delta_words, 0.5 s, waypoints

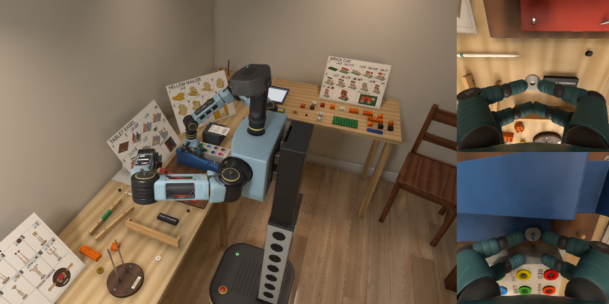R -185 1187 1406, -1 100 -1, -94 0 35, 22, tips 19 -19 109, 19 19 109, -19 19 109, -19 -19 109. L -325 1101 1035, 0 100 0, 94 0 -35, 11, tips 19 13 108, 19 -14 108, -19 -5 108, -19 6 108. Base. Camera 1212, 1 64 77, 100 -1 0

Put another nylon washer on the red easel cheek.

R left 1 up 92 away 2 open 1t500500500i500500500m500499500r500500500 L right 31 down 56 away 81 close 11t500495497i500509494m500507495r500493495 B500500500
